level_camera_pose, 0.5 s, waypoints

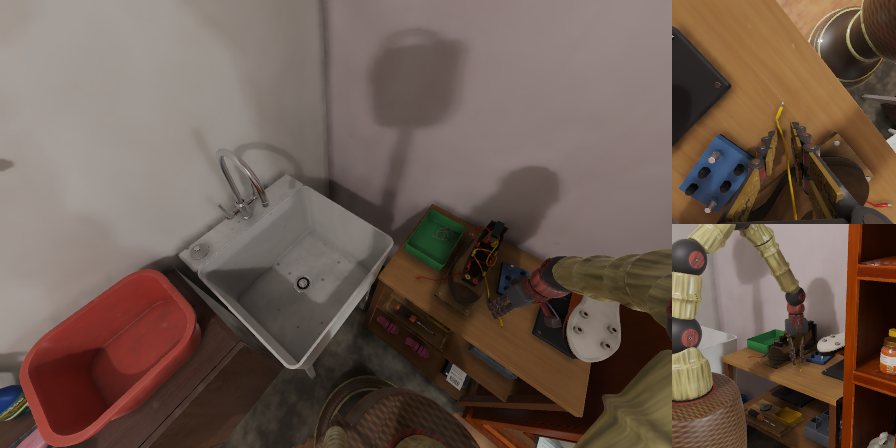R 530 798 234, 1 100 0, -98 1 -20, 22. Base. Head 39 54. Camera 841, 0 81 59, 100 0 0
R633699308501600500402501480022 B500500500 E500500

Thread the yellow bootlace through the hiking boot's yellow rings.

R635704306501600500403501476022
